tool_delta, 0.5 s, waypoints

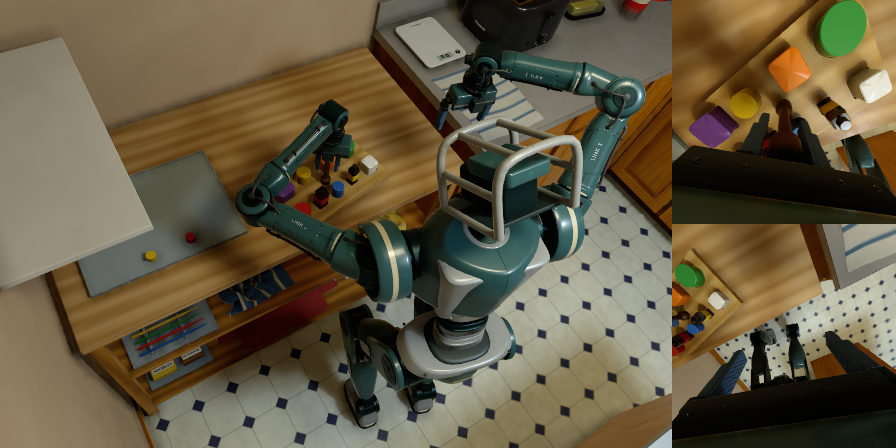R 424 1007 952, 0 100 1, 96 0 29, 110. L 90 1190 920, 1 100 1, 99 -1 -10, 40. Base. Camera 1299, 8 85 52, 100 -10 0

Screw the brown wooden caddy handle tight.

R500500500 L500500500500500381500 B500500500
